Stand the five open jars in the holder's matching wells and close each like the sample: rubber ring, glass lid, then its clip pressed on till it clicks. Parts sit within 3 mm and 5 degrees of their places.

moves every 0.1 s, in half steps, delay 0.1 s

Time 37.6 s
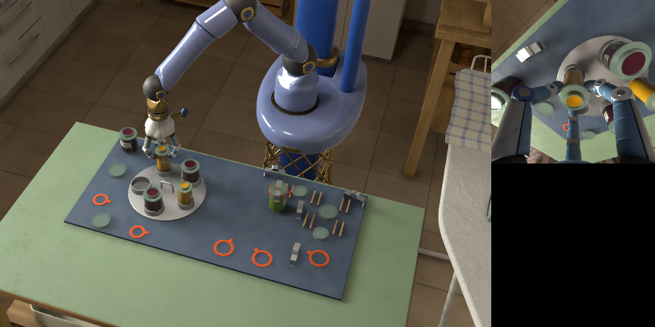C546 R448865610500600500514500401035t500475646i523514646m478513646e504752640

R500518500
R500510500
hold
R500504500
hold
Rt500515494i480489491m520489490
Rt500505498i493496497m507496497
Rt500499500i501500500m499500500
Rt500499500i501500500m499501500
Rt500498500i501501500m499501500
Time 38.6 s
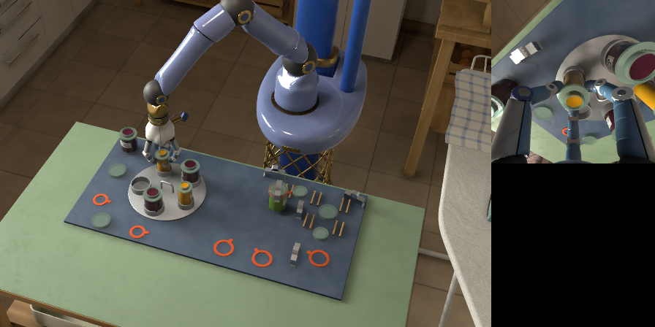C546 R448867610500600500514500401038t500474646i524515646m477514646e503753639

Rt500498500i501501500m499501500
Rt500494500i505503500m495503500
Rt500494500i506503500m494503500
Rt500495500i504502500
R500500500i501500501
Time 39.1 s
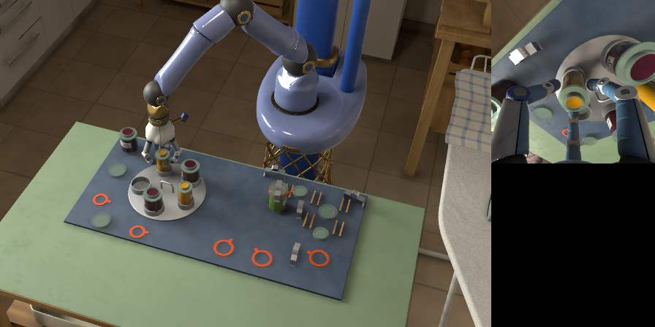C546 R448868610500600500514500401051t500467646i530518646m472517646e503753639

Rt500498501
hold
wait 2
R500486500
R500470500t500498500i503501500m497501501
R499450503t500494500i506503500m494503501
